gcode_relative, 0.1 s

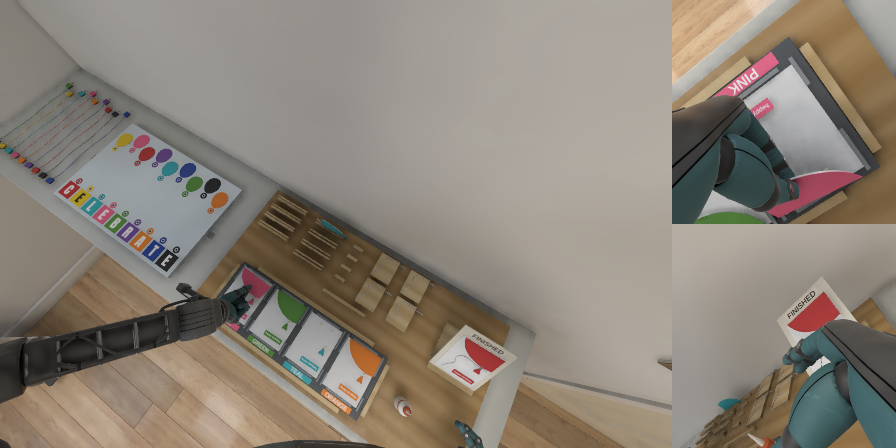R -23 -251 145, 63 76 -13, 77 -64 -1, 96, tips 16 -12 123, 24 106 124, 6 106 126, -10 40 66. L 309 264 71, 69 -39 -61, 52 -31 79, 0, tips 15 -41 124, 16 -55 126, 7 -44 68, -10 -41 61. Base. Head 3 69. Camera 216 2 874, 36 2 -93, 4 -100 0

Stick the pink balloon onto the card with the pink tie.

T2 G91 G1 X1.1 Y-1.8 Z-3.1 A-0.5 B0.5 C1.0 S0.0
